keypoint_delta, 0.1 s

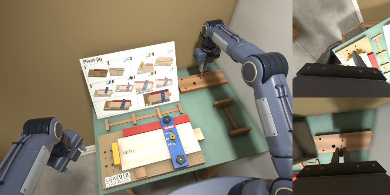R 257 705 664, 1 100 -3, 97 0 23, 12. L -266 633 193, 0 100 0, 38 0 92, 73. Base. Camera 1673, -3 82 57, 100 4 0

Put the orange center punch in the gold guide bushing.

R481482462511499502488499497 L500500500 B500500500
